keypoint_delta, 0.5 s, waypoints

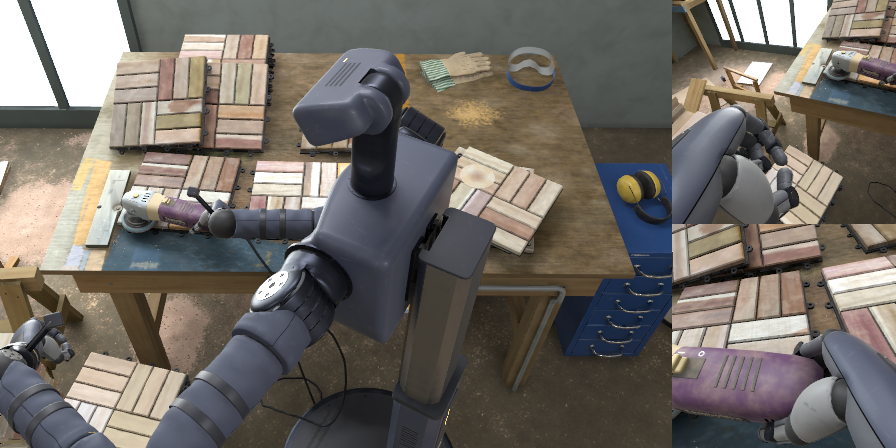R -354 1309 1161, -65 73 18, 40 13 91, 39, tips 13 11 127, 20 72 125, 3 58 126, -12 58 122, -28 60 109. L -489 1057 632, 35 88 31, 66 0 -75, 0, tips 18 -37 106, 19 -56 108, 6 -44 74, -10 -40 66, -21 -39 60. Base. Camera 1380, 0 75 66, 100 -1 0

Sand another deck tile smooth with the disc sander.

R462498518504499511490495485t503522499i500480494m501488494l500500500 L501500500t500500500i500500500m500500500r500501500l500500500 B500500500
